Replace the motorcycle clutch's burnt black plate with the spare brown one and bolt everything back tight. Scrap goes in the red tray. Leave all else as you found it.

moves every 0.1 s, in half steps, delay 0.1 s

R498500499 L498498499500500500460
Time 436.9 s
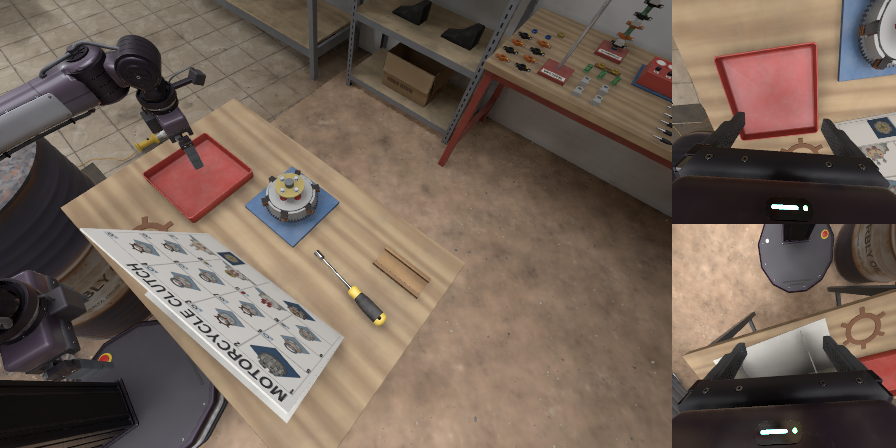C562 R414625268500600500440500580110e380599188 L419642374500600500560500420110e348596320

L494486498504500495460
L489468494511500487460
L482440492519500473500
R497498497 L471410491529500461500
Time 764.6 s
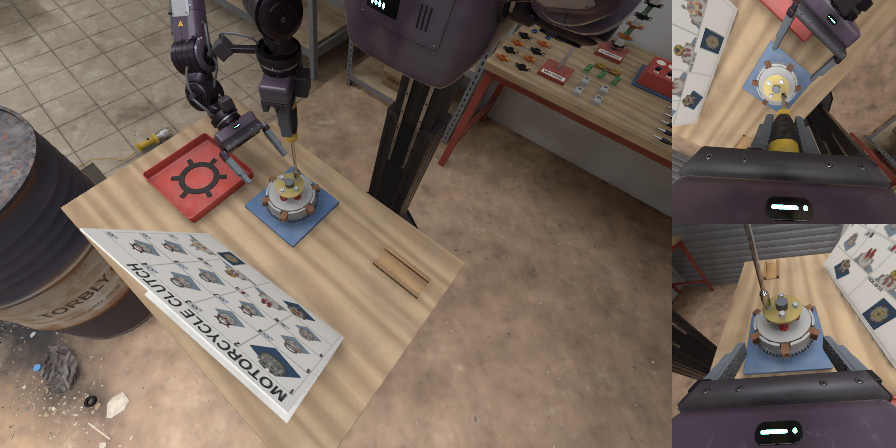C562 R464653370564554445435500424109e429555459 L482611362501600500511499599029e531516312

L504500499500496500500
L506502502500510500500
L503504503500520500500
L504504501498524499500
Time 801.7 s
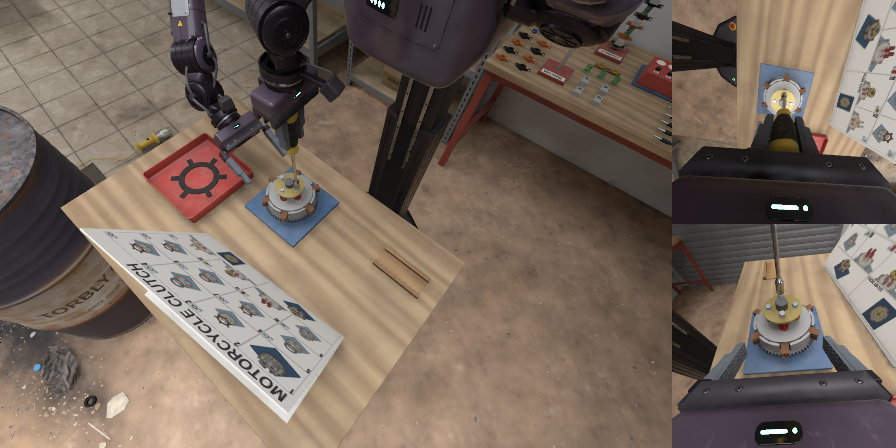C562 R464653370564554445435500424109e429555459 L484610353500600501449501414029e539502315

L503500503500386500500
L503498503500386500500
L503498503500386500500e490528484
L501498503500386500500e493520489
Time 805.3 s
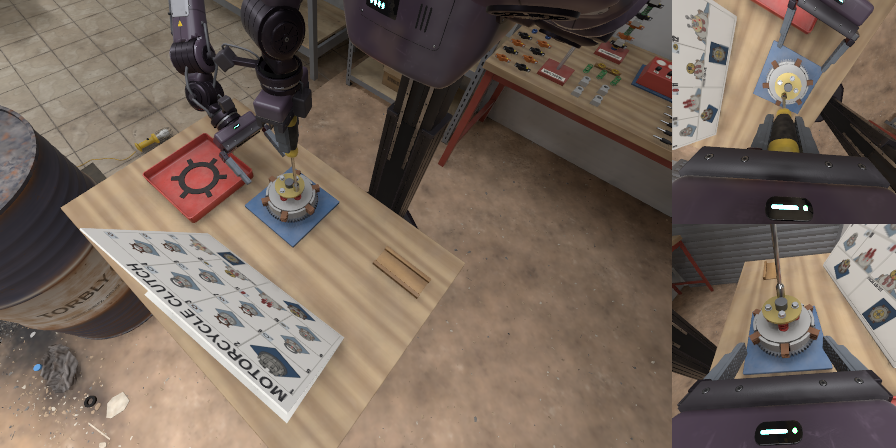C562 R464653370564554445435500424109e429555459 L483613354500600500543500590029e535516308

L506498502499612502500
L504498501499614502500
L504498501498614499500e500470525
L504498501497612501500
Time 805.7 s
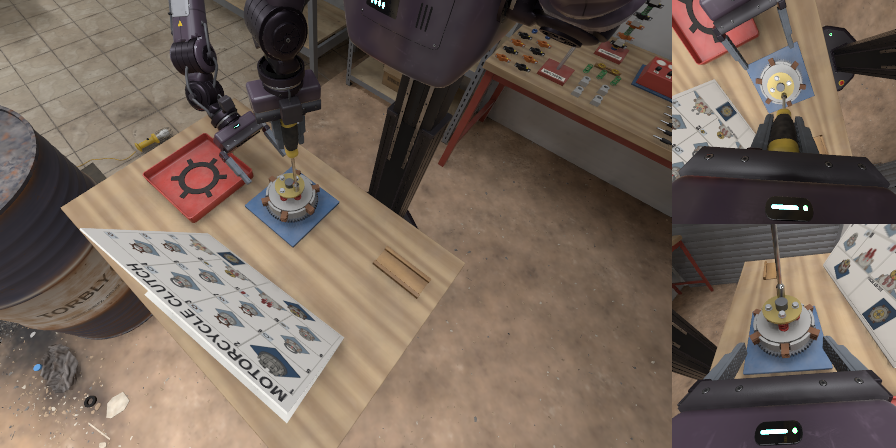C562 R464653370564554445435500424109e428555459 L483613354500600500599500515029e536507313

L506498500497612501500e504468527
L504498499499614502500
L504498499499614502500e504470527
L504498499497614501500
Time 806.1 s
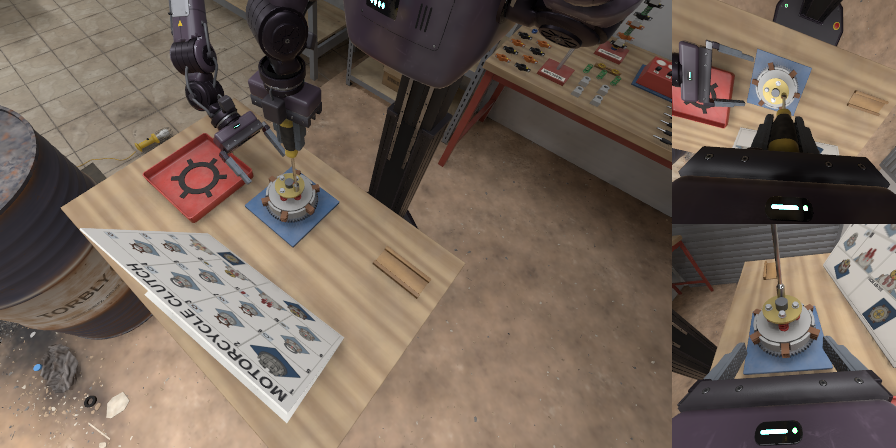C562 R464653370564554445435500424109e429555459 L483613354500600500583500444029e537502317

L503498499499614502500
L503498497499612502500e504472533
L503498499499612502500
L503498499499614504500
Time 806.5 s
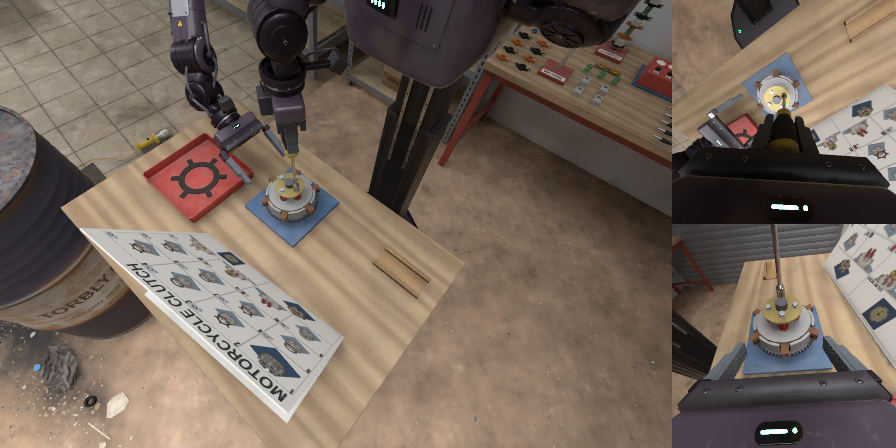C562 R464653370564554445435500424109e428554459 L484613354500600501500501400029e538495325

L503498499497614501500
L501498498499614502500e500488525
L501498498499612502500e498494514
L501498498499612502500e497502503
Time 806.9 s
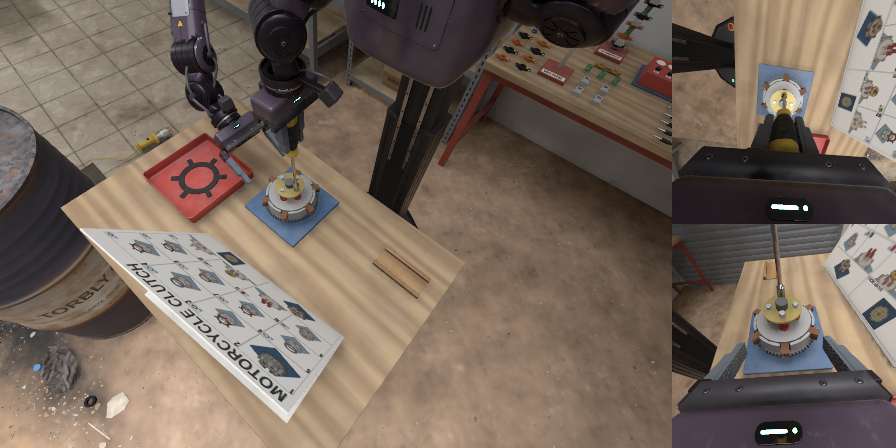C562 R464653370564554445435500424109e428555459 L484613354500600501431500428029e538492330

L501498498499614502500e496506494
L501498498499614502500e496508492
L500498500499614502500e496504501
L500498500499614502500e496502507
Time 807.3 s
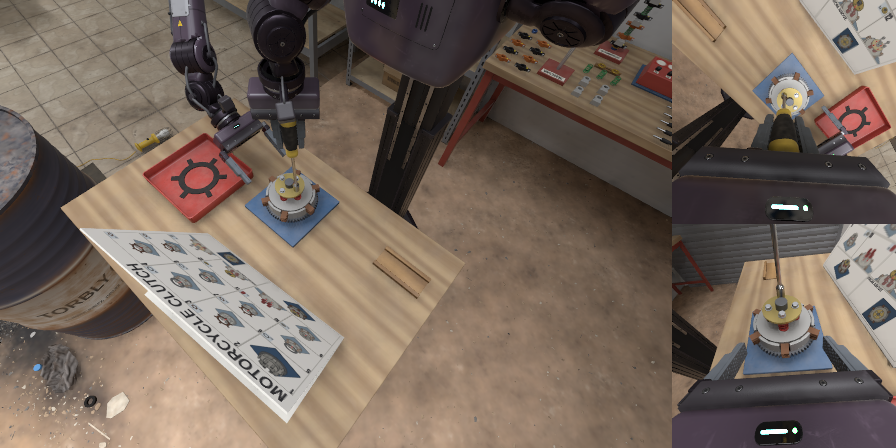C562 R464653370564554445435500424109e428555459 L483613353500600501401500516029e538492330

L499496502499604502500
L502488501499558502500
L502482501499502502500
L504486501499446502500
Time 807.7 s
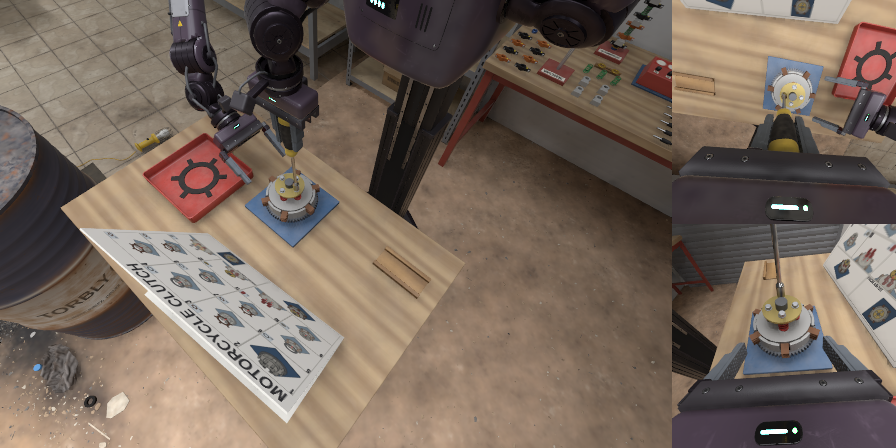C562 R464653370564554445435500424109e428554459 L483611354500600500417500556029e539490332

L507496498500404500500
L507500498502388501500
L504500499502386501500
L506498502500386500500
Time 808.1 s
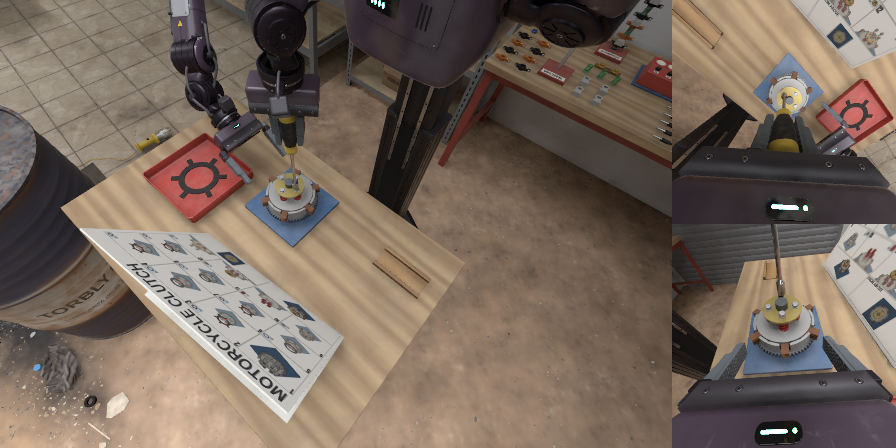C562 R464653370564554445435500424109e428555459 L483611353499600501402499481029e539495324

L505498504500386500500
L505498504500386500500
L506498502502386501500e493528475
L506500502502386501500
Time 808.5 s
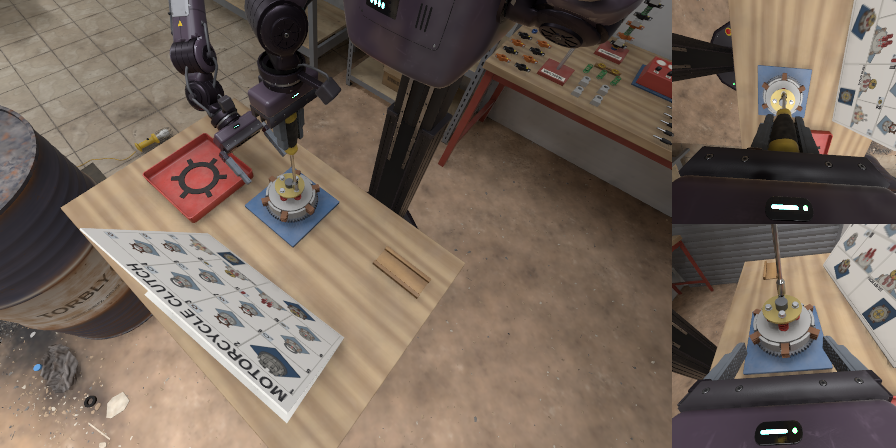C562 R464653370564554445435500424109e429554459 L484611354499600500451500413029e538501317

L504500501500386500500
L503498503500386500500
L501498504500386500500e493530483
L501498503500386500500
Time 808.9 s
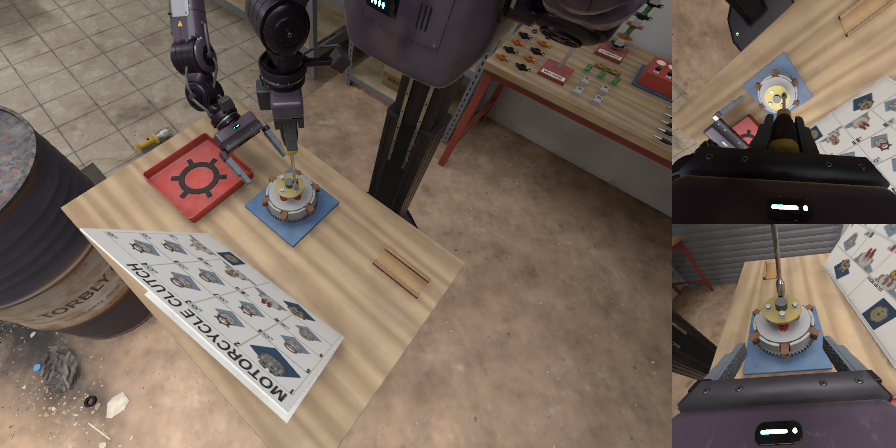C562 R464653370564554445435500424109e428555459 L483611354499600500535501406029e537508312

L503498503500386500500e492528487
L503500503500386500500e492518493
L502500501500386500500
L500498500502384501500e492526491
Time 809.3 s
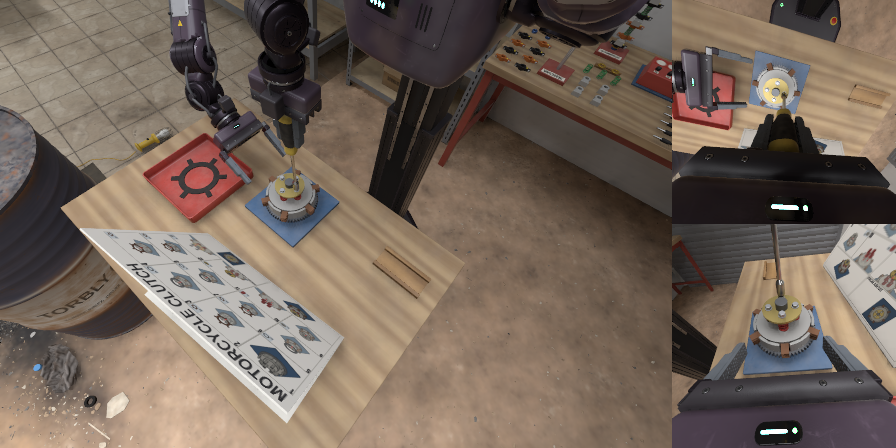C562 R464653370564554445435500424109e429554459 L483611354499600500590500457029e536512310

L502498501502386501500
L502498501500386500500e494510498
L502498501500386500500e495504503
L502498501500384500500e496498505
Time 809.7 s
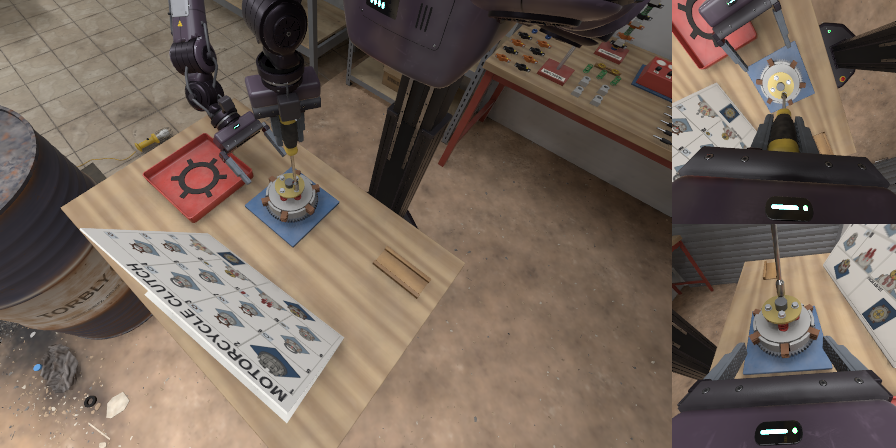C562 R464653370564554445435500424109e428554459 L483611354499600500586501551029e535516307

L503500499500386500500e497502501
L503498499500386500500e498502499
L503498499502394501500e499500502
L503500499502434501500
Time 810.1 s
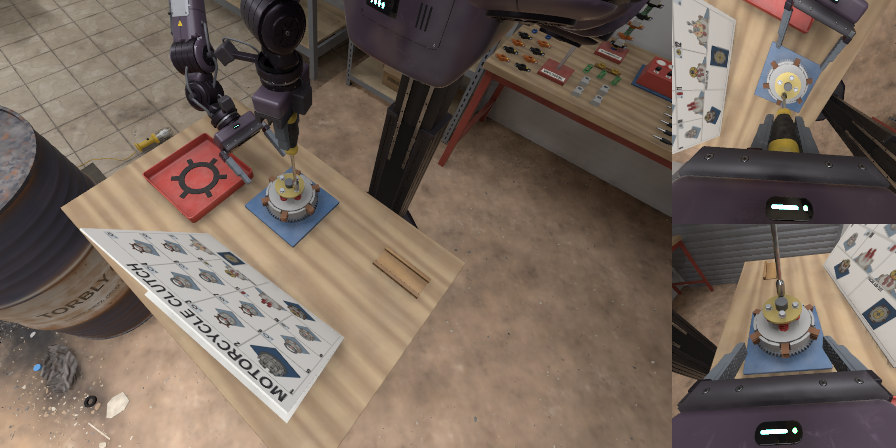C562 R464653370564554445435500424109e428554459 L483611354500600500528500596029e535516308

L504502499500476500500
hold
L502504501
L502506501
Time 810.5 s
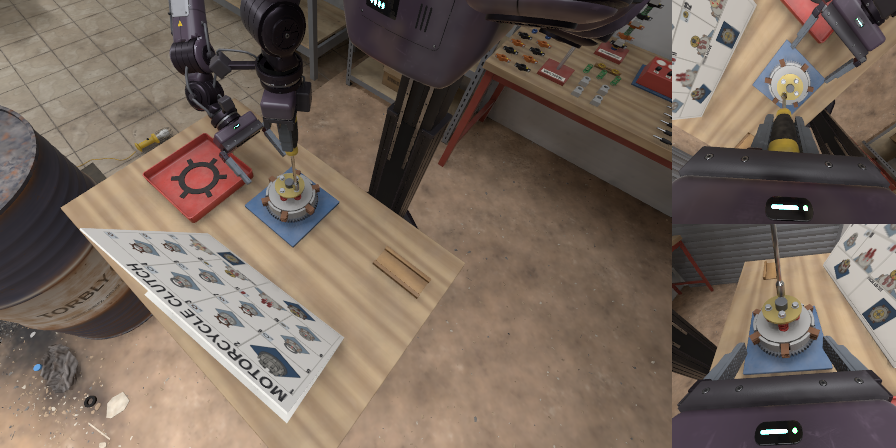C562 R464653370564554445435500424109e428555459 L482612354500600500508500600029e535517307

L504506501
hold
hold
hold
L504498501500546500500e499484508
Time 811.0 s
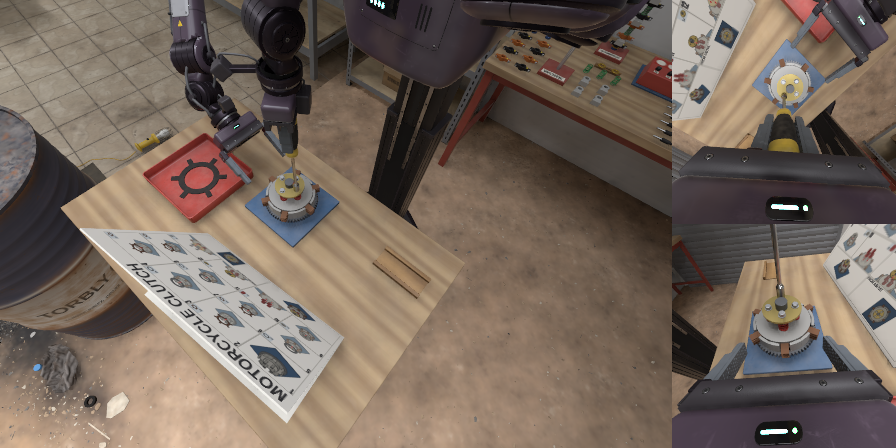C562 R464653370564554445435500424109e429555459 L483613354500600500508500600029e534517307

L504498501500594500500
L503498503499612502500
L503498503499612502500e502470521
L504498501499612502500
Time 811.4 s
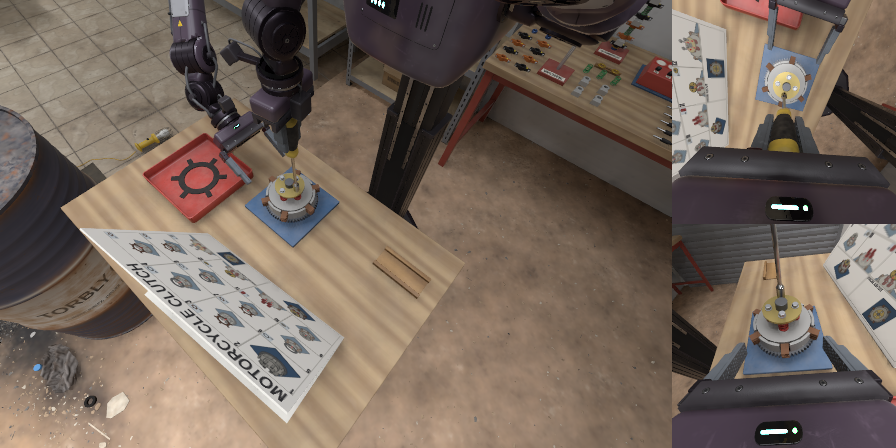C562 R464653370564554445435500424109e428554459 L483613354500600500560500580029e535513309

L506498502499612502500
L506498502499612502500e503468524
L504498499499612502500
L504498499499612502500
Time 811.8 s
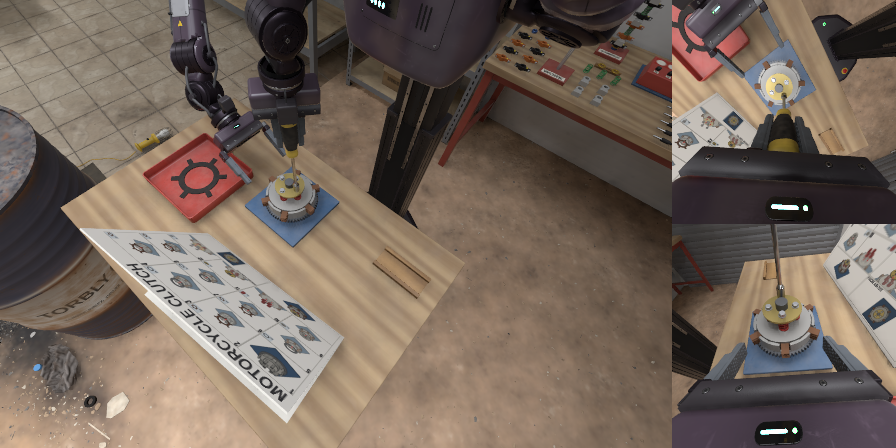C562 R464653370564554445435500424109e429554459 L483613355500600500600500507029e536506314

L504498499497612501500e502472528
L504498499497612501500
L504498499499610502500e505472531
L503498497499612502500
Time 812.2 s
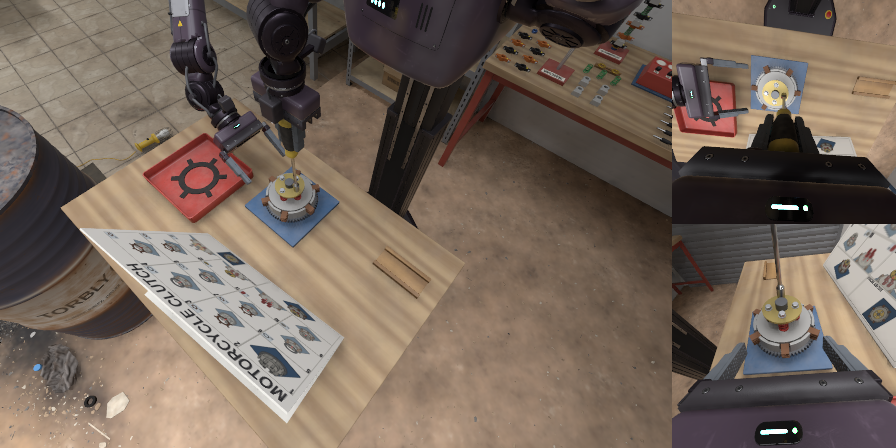C562 R464653370564554445435500424109e428554459 L484613354500600500571500430029e537500319

L503498497499612504500
L503498499499612504500e501474536
L501498498497612501500
L501498498497612501500
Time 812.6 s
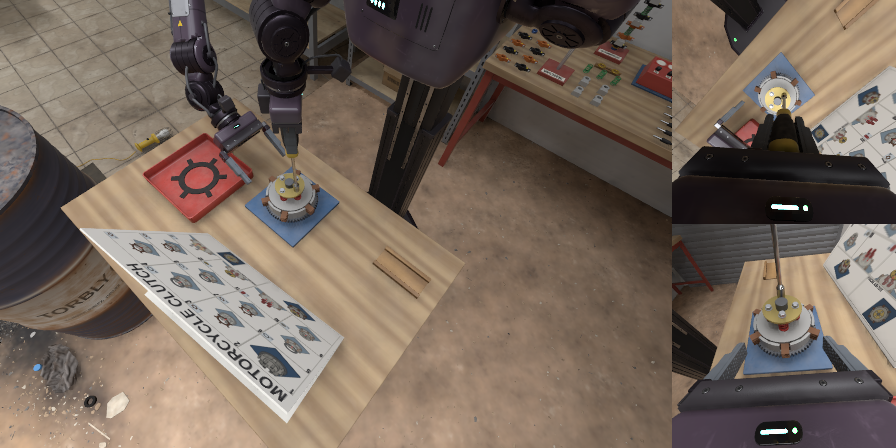C562 R464653370564554445435500424109e428554459 L484613354499600501483501401029e538492329

L501498498499612502500e500494515
L501498498499612502500e499504497
L501496498499602502500e497506495
L501488498499556502500e502504488
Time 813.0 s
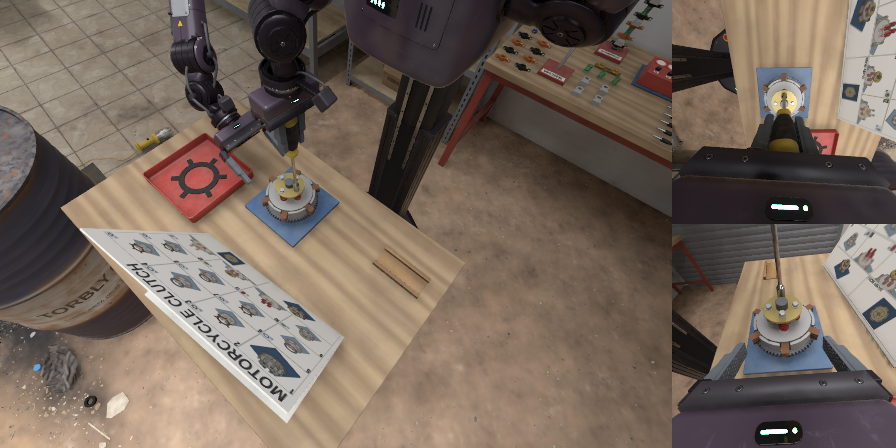C562 R464653370564554445435500424109e428555459 L483613354500600500415500447029e538492330

L503482499499500502500e505504483
L504488501499448502500
L508496502502410501500
L506498502502394501500
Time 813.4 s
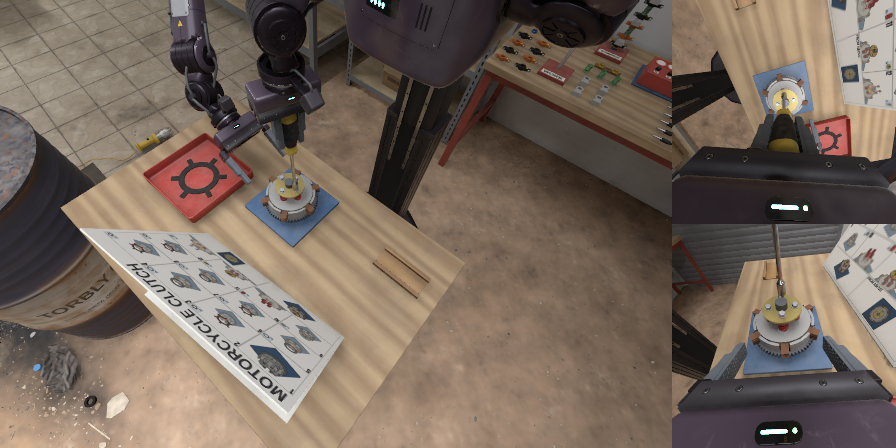C562 R464653370564554445435500424109e428554459 L483611354499600500422500437029e539494324

L504498501500390500500
L503500503500390500500e491526476
L503500503500392500500
L505498504500392500500
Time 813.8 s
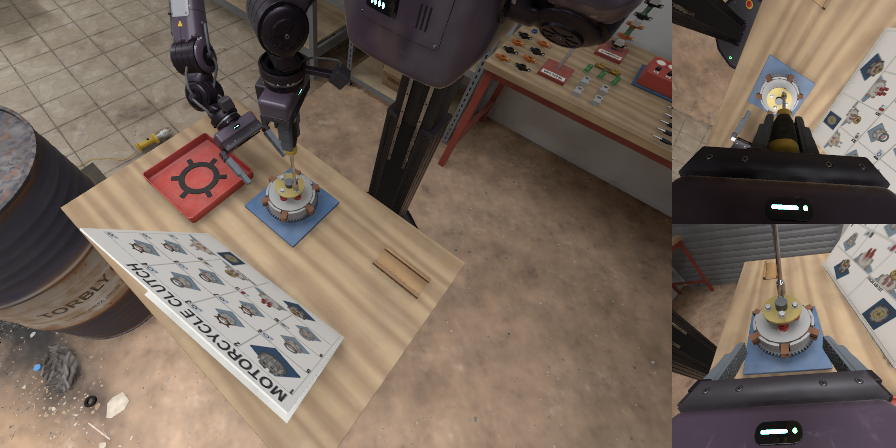C562 R464653370564554445435500424109e428554459 L484611354499600500494500400029e538500318

L503498503500390500500
L501498503500390500500e492528480
L501500503502390501500
L501500503502390501500
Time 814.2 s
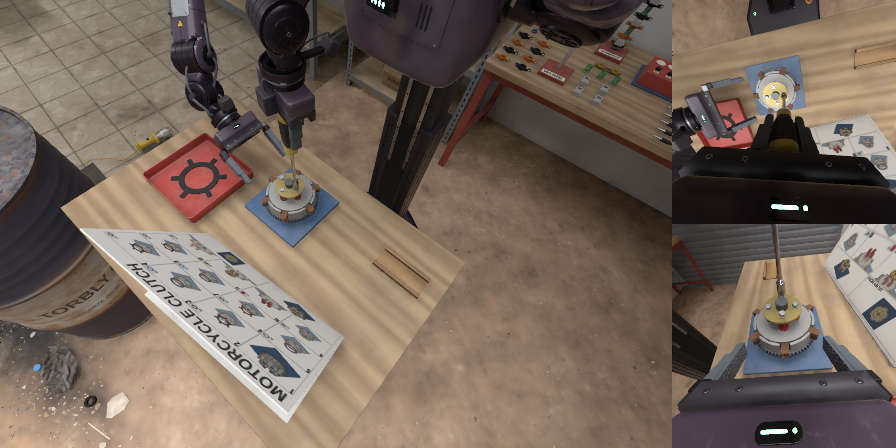C562 R464653370564554445435500424109e428554459 L483611354499600500570501429029e537507313

L502498501500390500500e492528487
L502498501500392500500
L502498501500390500500e493516496
L502500501500390500500
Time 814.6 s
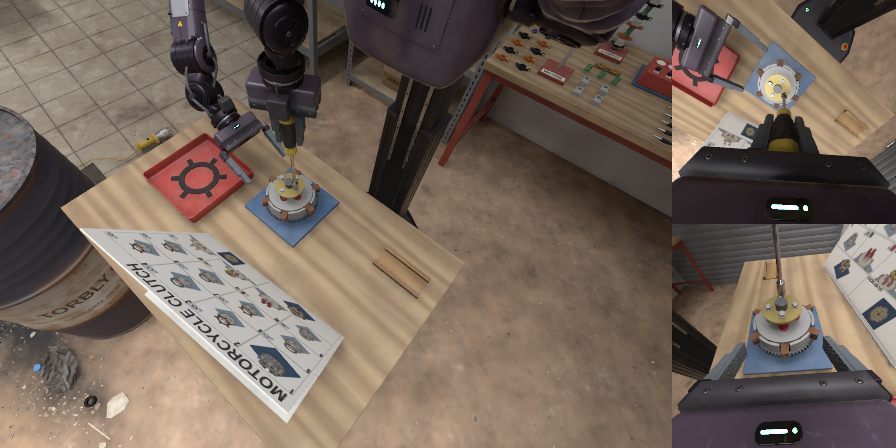C562 R464653370564554445435500424109e429555459 L483611354499600500600501504029e536512310

L502500501500390500500e492524491
L503498499502390501500
L501498498502390501500e497512495
L503500499501390498500e497502501
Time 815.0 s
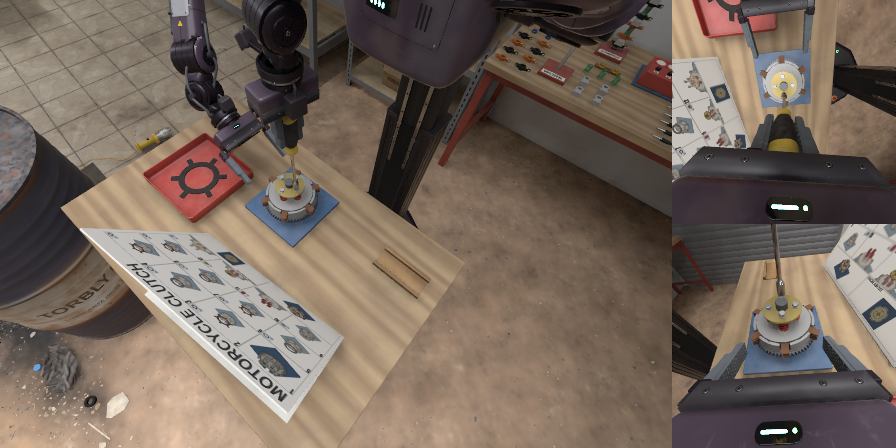C562 R464653370564554445435500424109e429554459 L483611354499600500572501570029e535516307

L503498499500398500500
L504500501500436500500
L504504499
L503506499
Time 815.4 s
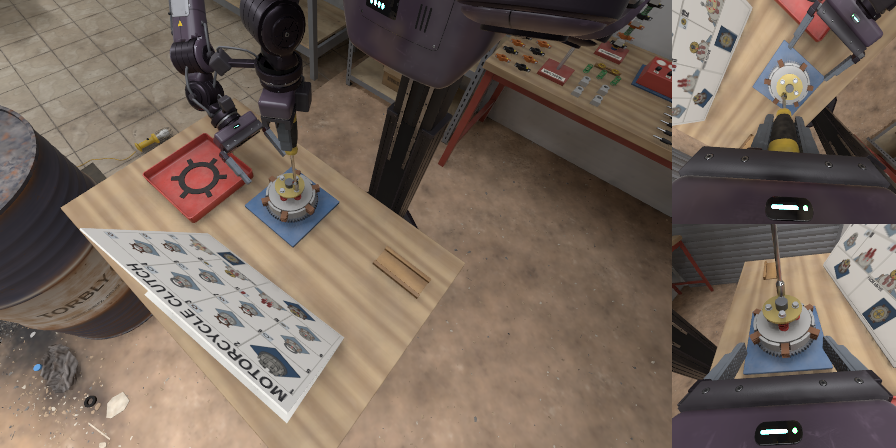C562 R464653370564554445435500424109e429555459 L483611354500600500509500600029e535519307

L502508501
hold
L504500501499500502500
hold
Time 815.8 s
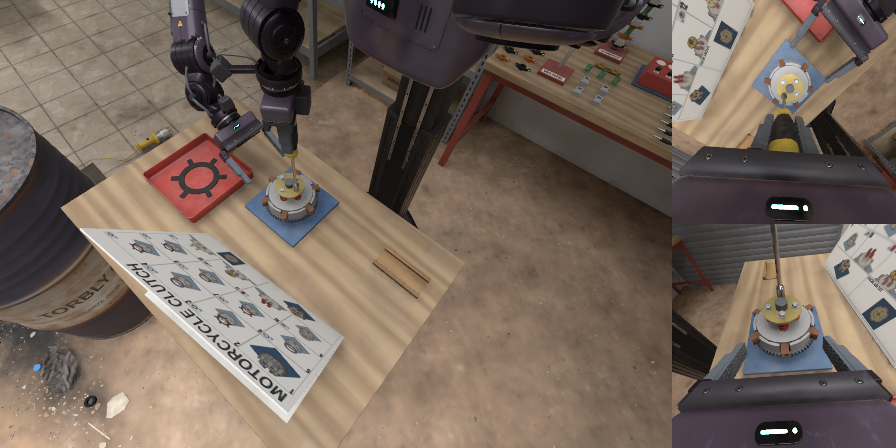C562 R464653370564554445435500424109e429555459 L482613354500600500509500600029e534519307

hold
L502498501500546500500e499482508
L504498501500594500500
L503498503499610502500
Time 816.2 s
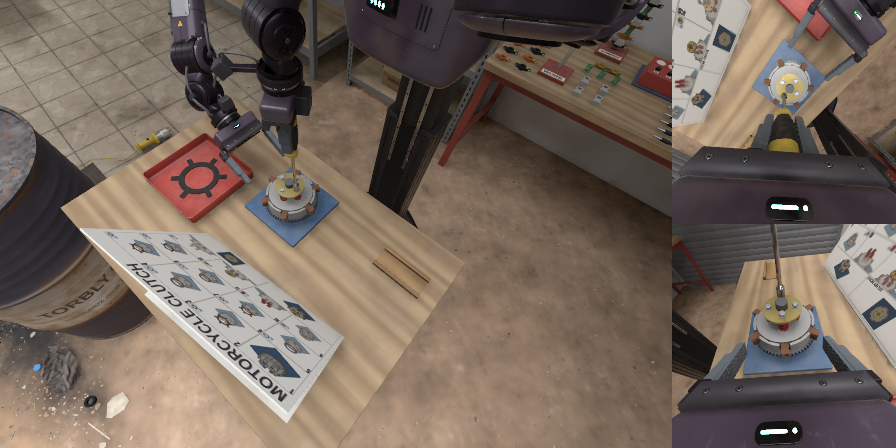C562 R464653370564554445435500424109e428554459 L482613354500600500533500594029e534516308

L505498504499610502500e503470518
L506498502499612502500
L506498502499612502500
L504498501499610502500e503468522
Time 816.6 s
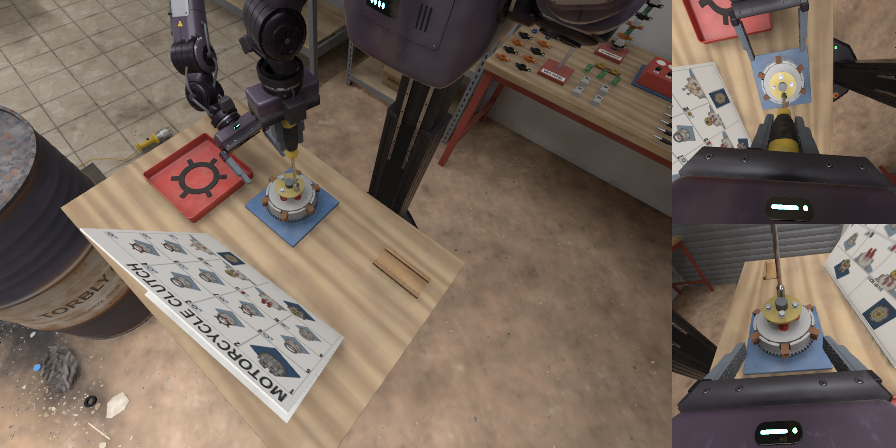C562 R464653370564554445435500424109e429555459 L483613354500600500588500547029e535511311

L504498499499610502500
L504498499497612501500
L504498499497612501500
L505498497497612501500e504468528
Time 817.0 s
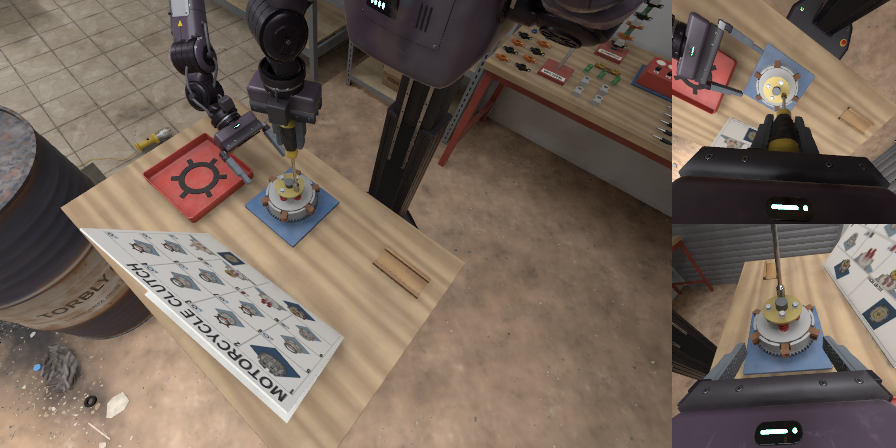C562 R464653370564554445435500424109e429555459 L483613355500600500594500466029e536505315

L505498497499612504500
L503498497499610504500
L503498499497610501500e501472536
L501498498497612501500
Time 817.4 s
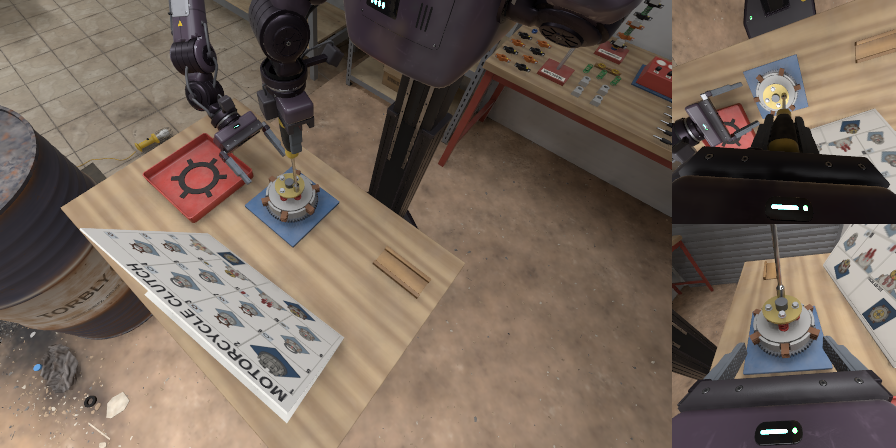C562 R464653370564554445435500424109e428554459 L484613354499600501536501407029e537499320

L501498498497612501500
L501498498499612502500e500476538
L501498498499610502500
L503498499499612504500e499492516
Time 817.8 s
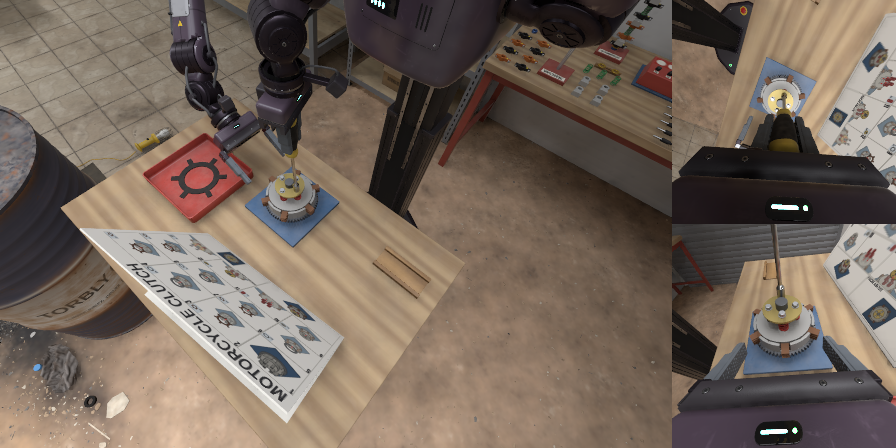C562 R464653370564554445435500424109e428554459 L484613354500600501445501417029e538492330

L503496499497602503500e498506493
L501488498499556502500
L501482498500500500500
L502486501499448502500
